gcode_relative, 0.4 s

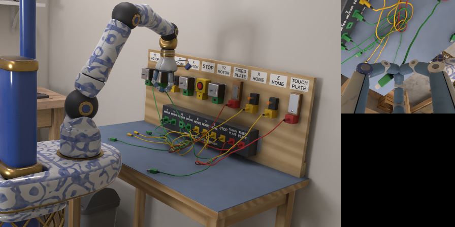R 513 91 256, 0 0 -100, -98 -21 0, 1, tips 0 -6 135, 9 5 130, -7 6 135. Base. Camera -689 -1252 582, 66 71 -23, 74 -67 7

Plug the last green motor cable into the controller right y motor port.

G91 G1 X-0.6 Y0.9 Z0.4 A0.0 B0.0 C0.0 S0.0
